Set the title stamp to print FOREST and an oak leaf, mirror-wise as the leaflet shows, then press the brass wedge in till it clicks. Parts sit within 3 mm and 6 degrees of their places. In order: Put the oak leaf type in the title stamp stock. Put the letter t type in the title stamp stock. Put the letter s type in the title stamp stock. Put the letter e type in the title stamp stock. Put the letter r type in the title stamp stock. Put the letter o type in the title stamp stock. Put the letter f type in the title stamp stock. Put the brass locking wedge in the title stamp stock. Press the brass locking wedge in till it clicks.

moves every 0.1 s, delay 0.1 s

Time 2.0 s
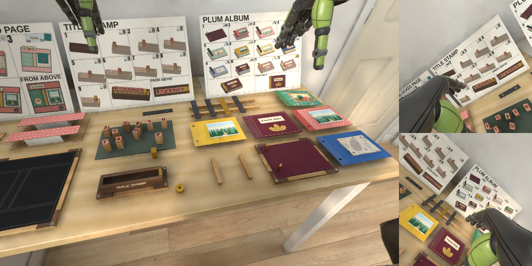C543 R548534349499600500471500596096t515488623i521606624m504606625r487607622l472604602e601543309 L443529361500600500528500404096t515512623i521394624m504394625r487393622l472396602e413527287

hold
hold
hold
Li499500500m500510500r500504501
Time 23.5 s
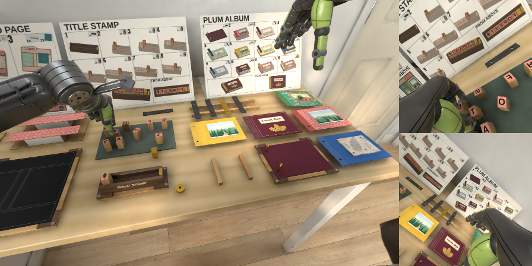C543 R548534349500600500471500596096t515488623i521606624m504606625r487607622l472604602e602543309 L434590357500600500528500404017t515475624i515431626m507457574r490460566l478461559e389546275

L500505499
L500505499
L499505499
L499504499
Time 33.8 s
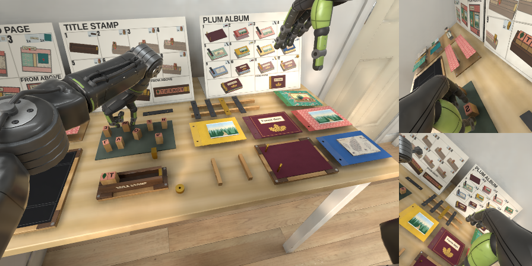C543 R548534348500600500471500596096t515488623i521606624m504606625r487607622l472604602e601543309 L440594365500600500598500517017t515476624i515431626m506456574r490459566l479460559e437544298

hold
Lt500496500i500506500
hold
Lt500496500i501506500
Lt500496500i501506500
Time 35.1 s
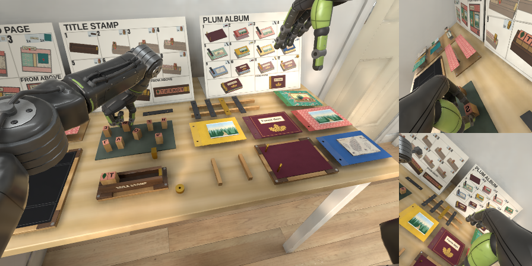C543 R548534348500600500471500596096t515488623i521606624m504606625r487607622l472604602e601543309 L440594365500600500598500517007t516470624i516440625m507456571r490460563l479460557e437544298

L499490498t501483495m500500497r500500497l500500498
L500485498
L499482499500502500500m500500497r500499497l500500498
L500481499500506500500
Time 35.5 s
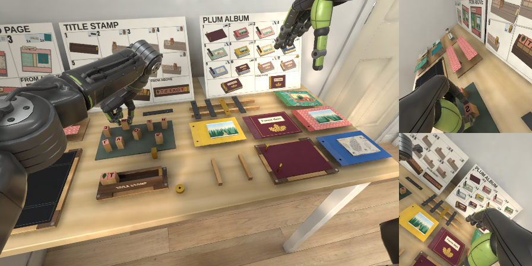C543 R548534348500600500471500596096t515488623i521606624m504606625r487607622l472604602e601543309 L440591365500600500598500518007t515470624i515440626m507456568r490460560l479460554e437542297

L499482496500511500500m500500497r500499497l500499498
L501483491500518499500
L502485484500523499500m500499498r500499498l500499498e461479487
L505489477500528499500
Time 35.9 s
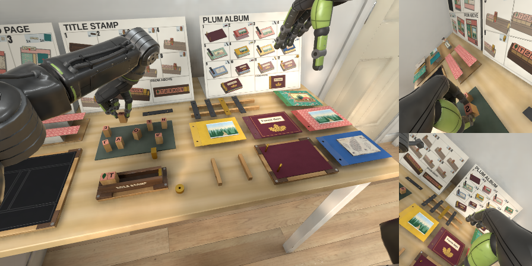C543 R548534348500600500471500596096t515488623i521606624m504606625r487607622l472604602e601543309 L440584364500600500600500501007t515470624i515440626m507456565r490459557l478459552e430537295

L507493471500530499500
L510494462500533499500
L512495454500535500500
L513495450500536500500e460490472
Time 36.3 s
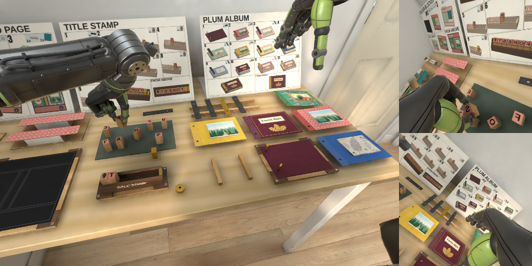C543 R548534348500600500471500596096t515488623i521606624m504606625r487607622l472604602e601543309 L443580352500600500591500458007t515470624i515440626m507455564r490458556l478459551e411529287

L513496450499536499500e463493471
L514497451499536499500e466498472
L513498452499535500500e470501473
L511499458499530500500
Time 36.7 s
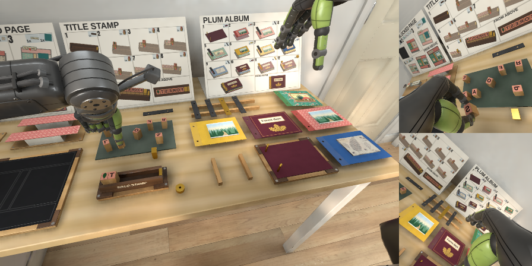C543 R548534349499600500471500596096t515488623i521606624m504606625r487607622l472604602e602543309 L449579331500600501557501418007t515470624i515440626m507455564r490458556l478459551e394527275

L509500466499525499500
L507504476499518499500
L504509484499511500500
L502511492499506500500
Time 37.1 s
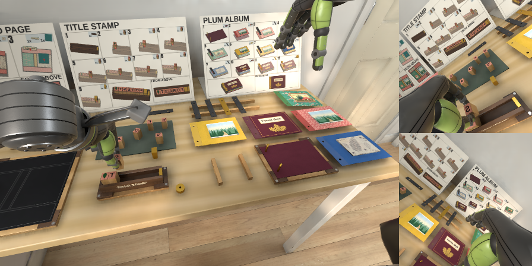C543 R548534349500600500471500596096t515488623i521606624m504606625r487607622l472604602e602543310 L453579317500600500523500403007t515470624i515440626m507455563r490458556l478459551e385529267

L500510497
L499506499
hold
hold
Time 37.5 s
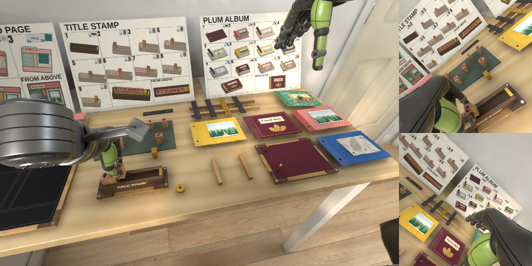C543 R548534349500600500471500596096t515488623i521606624m504606625r487607622l472604602e602543309 L453584315500600499518499402007t515470624i515440626m507455564r490458556l478459551e384531266

L500499499
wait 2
L499500499501499499500
L498502499502498499500
L497504498
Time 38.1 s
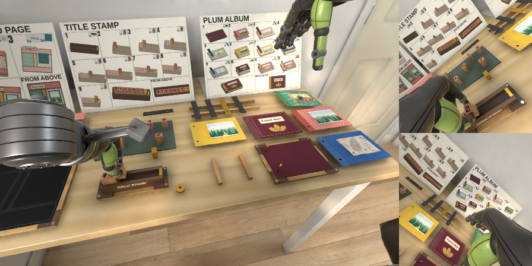C543 R548534349500600500471500596096t515488623i521606624m504606625r487607622l472604602e602543309 L453584315500600500519500402007t515470624i515440626m507455563r490458556l478459551e384532266

L498505498
L499505499
L499505499
L499505499
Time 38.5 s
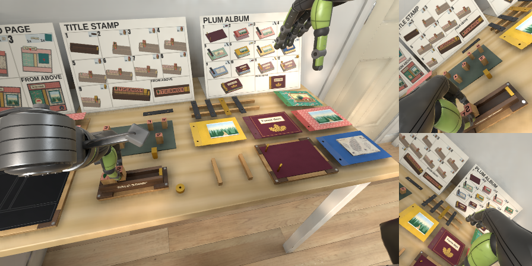C543 R548534349500600500471500596096t515488623i521606624m504606625r487607622l472604602e602543310 L453586315501600501520501402007t515470624i515440626m507455563r490458556l478459551e383533266

L499505499
L499504499
L498504499
L498503499
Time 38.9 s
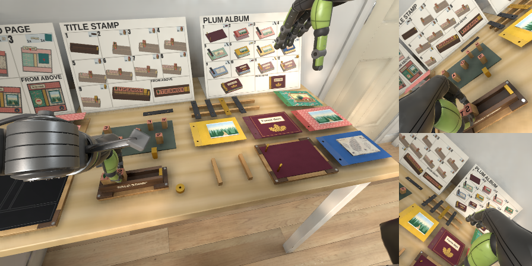C543 R548534349500600500471500596096t515488623i521606624m504606625r487607622l472604602e602543310 L452589315501600501520501402007t515470624i515440626m507455563r490458556l478459551e383534267

L498502498
L498500498
hold
L499499499
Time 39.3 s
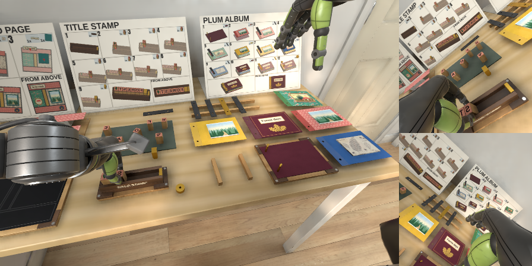C543 R548534349500600500471500596096t515488623i521606624m504606625r487607622l472604602e602543309 L452590315501600501520501402007t515470624i515440626m507455563r490458556l478459551e383535266

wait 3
Lt501491497i501509497
Lt499500500i500501500
Lt500502500i500498500
Lt500504500i499496500
Lt500507500i499491500m500500502r500501502l500501501
Li499492499m500503504r500503503l500502505
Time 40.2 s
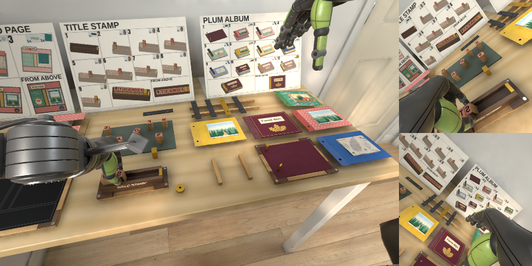C543 R548534349500600500471500596096t515488623i521606624m504606625r487607622l472604602e602543309 L452590315501600501520501402011t515472624i515438626m507455563r490458556l478459551e383535266

Lt500501500i500495499m500501504r500501506l500501504
Li500499500m500502505r500501504
L500497499m499500507r500500503l501500502
L500494499r500500502
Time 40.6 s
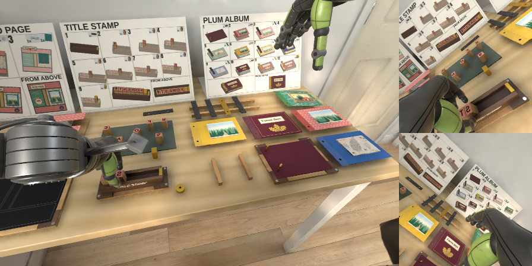C543 R548534349500600500471500596096t515488623i521606624m504606625r487607622l472604602e602543309 L452590315501600501520501402018t515476624i515430625m507457568r490460561l478460555e383535266

L499489499r500500502l500500502e501491497
L499486499r500500502l500500502
L498485502m500499501r500500502
L495487507l500500502
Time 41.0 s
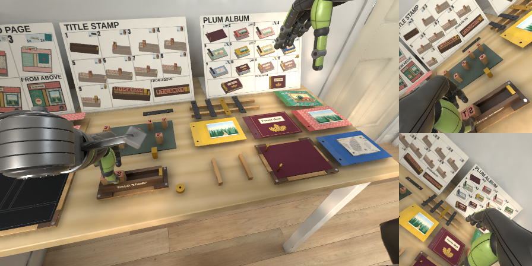C543 R548534349500600500471500596096t515488623i521606624m504606625r487607622l472604602e602543309 L452587315501600501520501402017t515476624i515430626m506457573r490460563l478460557e383532265

L490491514r500500502
L486495522
L482499530l501501501
L478501537
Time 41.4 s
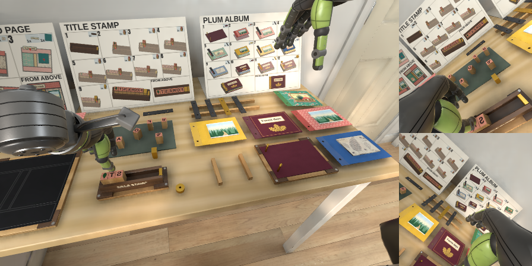C543 R548534349500600500471500596096t515488623i521606624m504606625r487607622l472604602e602543310 L448582321501600501520501402017t515476624i515430626m506457574r490460566l478460559e382532264

L476502541e501505503
L475503542
L475503542
L475504542500500501500
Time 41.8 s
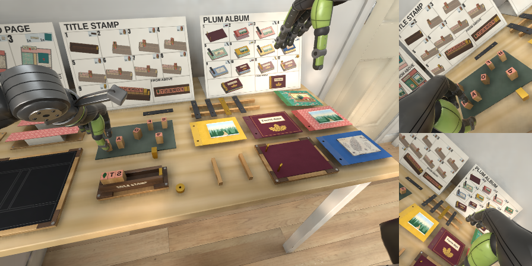C543 R548533349500600500471500596096t515488623i521606624m504606625r487607622l472604602e602543310 L439583338501600500520500402017t515476624i515430626m506456574r491460566l479461560e382535265

L477505539
L481505532e508504511
L486505524
L490504516
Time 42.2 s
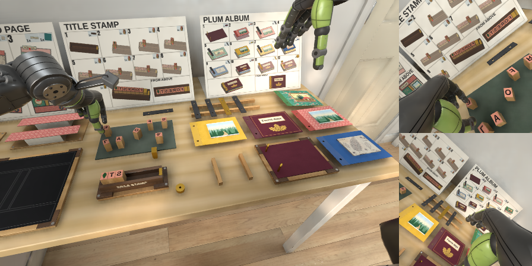C543 R548533349500600500471500596096t515488623i521606624m504606625r487607622l472604602e602543309 L429586355500600499520499402017t515476624i515430626m506456574r491460566l479461560e385538270

L494504509
hold
hold
hold
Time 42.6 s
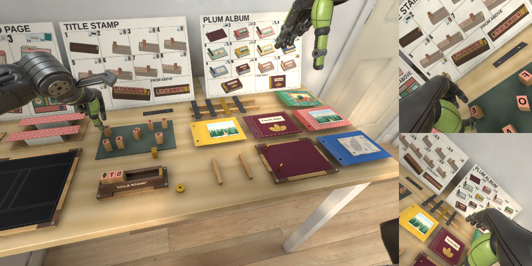C543 R548533349500600500471500596096t515488623i521606624m504606625r487607622l472604602e602543309 L426587360500600500520500402017t515476624i515430626m506456574r491460566l479461560e387539272

L499500499
L499503499
L499505499501501500500
L500505499
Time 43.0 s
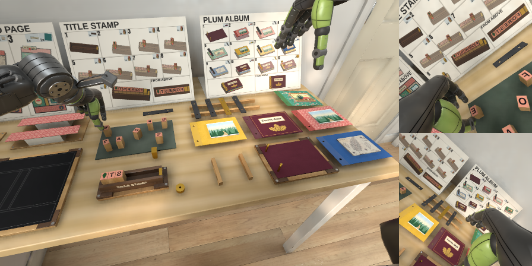C543 R548533349500600500471500596096t515488623i521606624m504606625r487607622l472604602e602543309 L426588360500600500520500402017t515476624i515430626m506456574r491460566l479461560e387540272

L500504499
L500505499
L500505499
L499505499
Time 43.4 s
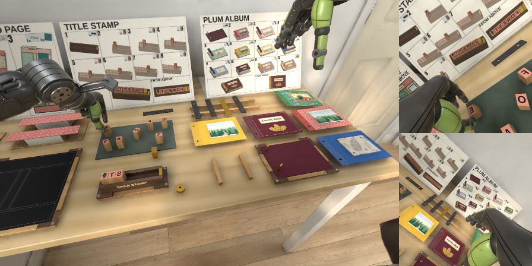C543 R548533349500600500471500596096t515488623i521606624m504606625r487607622l472604602e602543309 L426591360500600501519501402017t515476624i515430626m506456574r491460566l479461560e386541272

L499504499
L500504499
L500504499
L500503499
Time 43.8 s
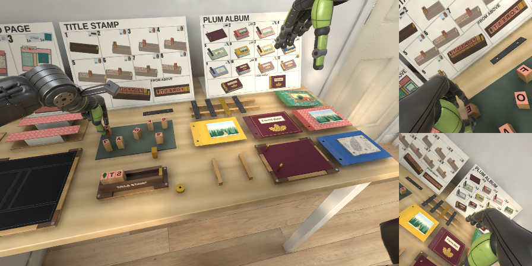C543 R548533349500600500471500596096t515488623i521606624m504606625r487607622l472604602e602543309 L426593360500600501519501402017t515476624i515430626m506456574r491460566l479461560e386542272

hold
hold
Lt500499500i500503500
Lt500495500i500507500
hold
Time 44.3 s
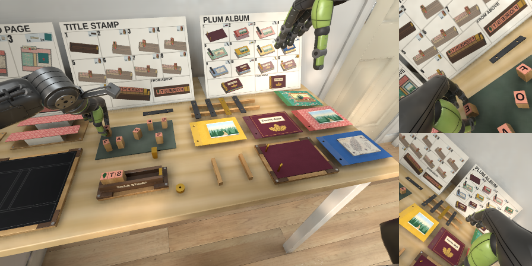C543 R548533349500600500471500596096t515488623i521606624m504606625r487607622l472604602e602543309 L426594360500600501519501402017t515475624i515431626m506456574r491460566l479461560e386543272

Lt500495500i501507500
Lt500496500i501507500
Lt500496500i501507500
Lt501496499i501506498m500500499r500499499l500500499
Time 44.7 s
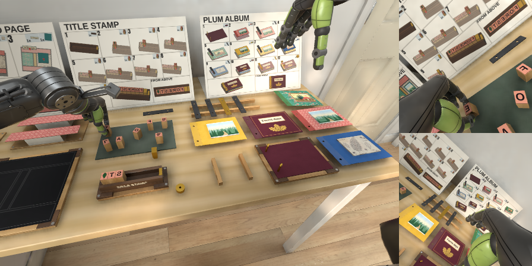C543 R548533349500600500471500596096t515488623i521606624m504606625r487607622l472604602e602543309 L426594360500600501519501402009t515471625i516438626m506456574r491460566l479461560e386543272

Lt501489496i502512495m500500497r500500497l500500498
Lt502482494i503517493l501500497
L499497499m500500497r500500497
L499493499t501482494m500500497r500500497l501500497
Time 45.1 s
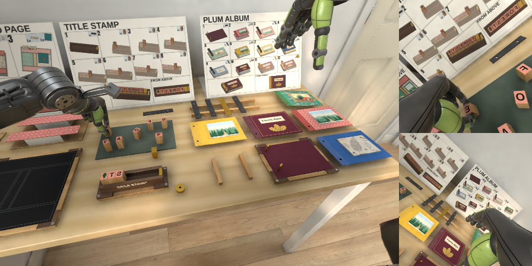C543 R548533349500600500471500596096t515488623i521606624m504606625r487607622l472604602e602543309 L426594360500600501519501402007t515470624i516441625m506456572r491460564l479461558e386543272

L499488499m500500497
L500484499t502482495m500500497r499500497l500500498
L500482499t502483495i502517494m500500497r499500497l500500498
L500481499
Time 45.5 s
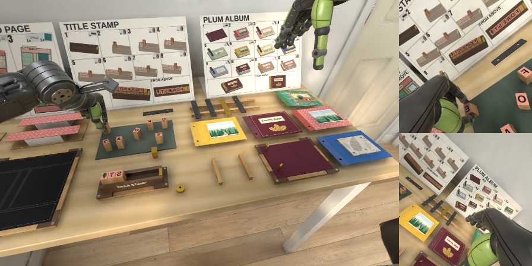C543 R548533349500600500471500596096t515488623i521606624m504606625r487607622l472604602e602543309 L426590360500600501519501402007t515470624i516440626m506456569r491460561l480461555e386541272

L502482495m500500497r500499497l500499498e502490500
L506483490e500488497
L511486483t503483495m500500497
L515490476499500500500r500499499l500499499
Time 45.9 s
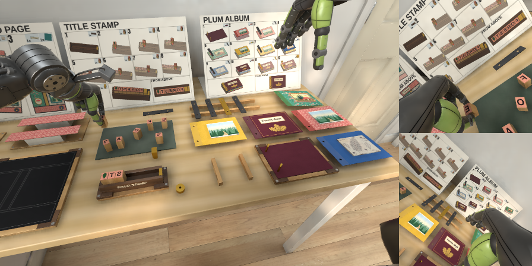C543 R548534349500600500471500596096t515488623i521606624m504606625r487607622l472604602e602543309 L427584359500600501519501402007t515470624i516440626m506456566r490460558l479460553e386537271

L521494468
L526495461
L529495457m500499499r500499499l500499499e498490493
L530495456e500488495
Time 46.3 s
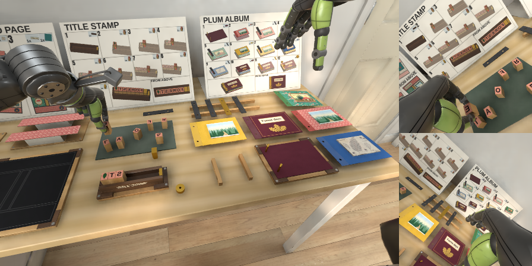C543 R548534349500600500471500596096t515488623i521606624m504606625r487607622l472604602e602543309 L436580346500600500519500402007t516470624i516440626m506456563r490459557l478459552e384535268

L530496456e502489498
L530497457r499498499e504490501
L527499461e506491503
L522500467e507492504
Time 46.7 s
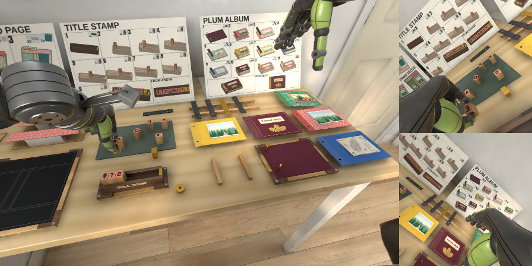C543 R548534349500600500471500596096t515488623i521606624m504606625r487607622l472604602e602543309 L449579328500600501519501402007t516470624i516440626m506455563r490458556l478458551e385530267

L517502475
L512506482
L506510490
L502511495
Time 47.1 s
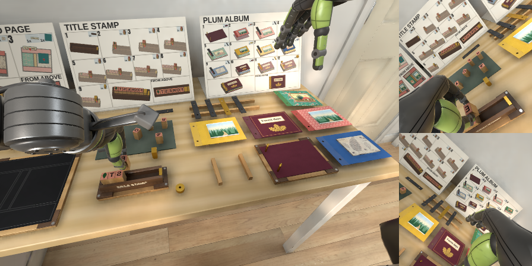C543 R548534349500600500471500596096t515488623i521606624m504606625r487607622l472604602e601543310 L457580317500600500519500402007t516470624i516440626m506455563r490457555l478458551e387528269

L500508498
hold
L499500499
hold
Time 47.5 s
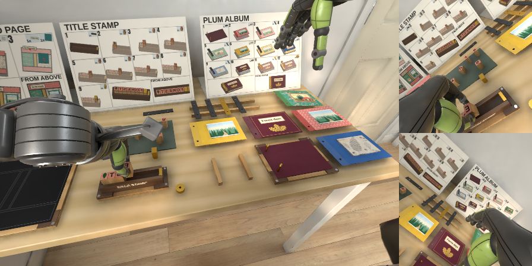C543 R548534349500600500471500596096t515488623i521606624m504606625r487607622l472604602e602543309 L457584316500600500519500402007t516470624i516440626m506455563r490457555l478458551e388529270

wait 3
L498501499
L497503499501500499500
L497505498
L498505498
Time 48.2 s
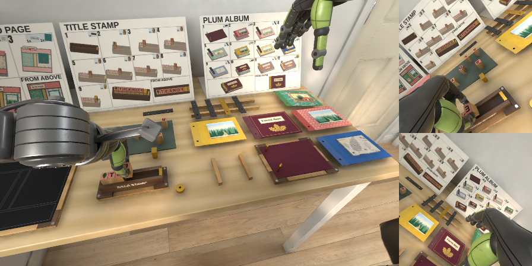C543 R548534349500600500471500596096t515488623i521606624m504606625r487607622l472604602e601543309 L457584316500600500519500402007t516470624i516440626m506455563r490457555l478458551e387530269

L499505499
L499505499
L499505499
L499504499
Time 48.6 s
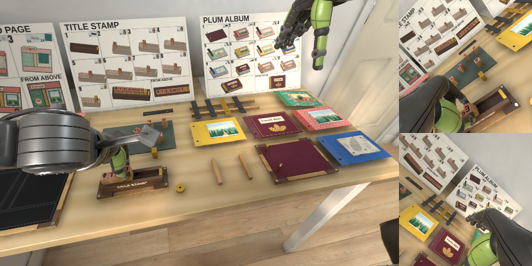C543 R548534349500600500471500596096t515488623i521606624m504606625r487607622l472604602e602543310 L456587316501600501519500402007t516470624i516440626m506455563r490457555l478458551e386532269

L499504498
L498504498
hold
L498501499
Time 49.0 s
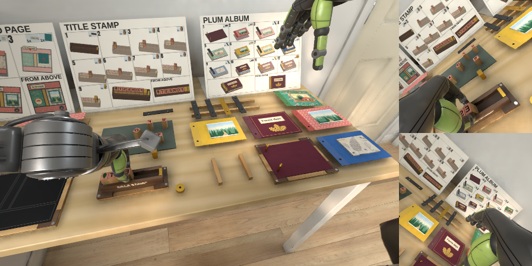C543 R548534349500600500471500596096t515488623i521606624m504606625r487607622l472604602e602543310 L456589316501600501519500402007t516470624i516440626m506455563r490457555l478458551e386533270

L498500499
hold
hold
Lt501486496i503514495
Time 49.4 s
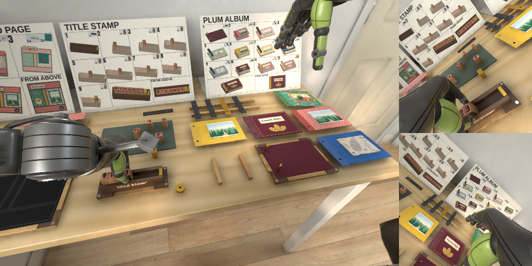C543 R548534349500600500471500596096t515488623i521606624m504606625r487607622l472604602e602543310 L456590316501600501519500402007t516470624i516440626m506455563r490457555l478458551e386534269

Lt500495499i501505499
Lt500501500i500499500
Lt500503500i499497500
Lt500505500i499496500
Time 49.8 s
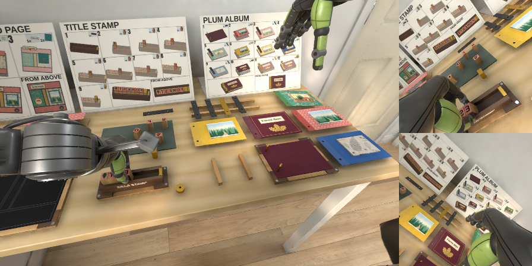C543 R548534349500600500471500596096t515488623i521606624m504606625r487607622l472604602e602543310 L456590316501600501519500402009t516471624i516439626m506455563r490457555l478458551e386534269

Lt500507500i499491499m500500502r500501502l500501501
Lt500503500i500493499m500501507r500502506l501502505
Li500496500m500501505r500502504l500501504
Lt500498500m500501507r500501507l500501503
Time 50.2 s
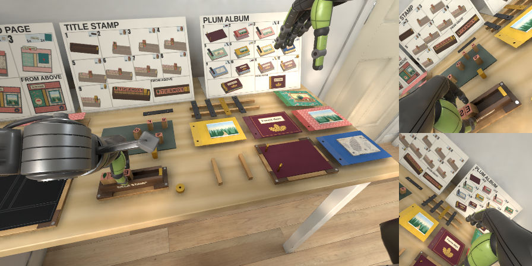C543 R548534349500600500471500596096t515488623i521606624m504606625r487607622l472604602e602543310 L456590316501600501519500402019t515477624i515431625m506455565r490458558l478460552e386534269

L499496498m500501505r500501505l501502503
L499492498m500500505r500501505l501502503
L500487499r500500502
L500485500r500500501l500500501
